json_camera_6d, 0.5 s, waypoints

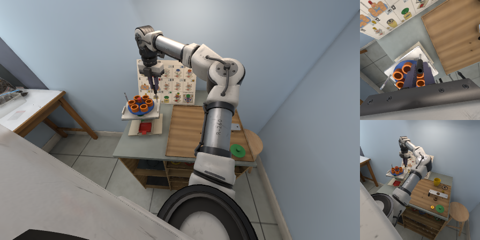R -135 -175 635, 0 68 74, 95 24 -22, 17. Base. Camera 1399, 0 -67 -74
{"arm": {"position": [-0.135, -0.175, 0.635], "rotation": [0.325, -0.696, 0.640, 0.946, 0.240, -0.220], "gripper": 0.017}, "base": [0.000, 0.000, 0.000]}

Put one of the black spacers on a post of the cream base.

{"arm": {"position": [-0.134, -0.150, 0.663], "rotation": [0.313, -0.700, 0.642, 0.950, 0.232, -0.211], "gripper": 0.010}, "base": [0.000, 0.000, 0.000]}
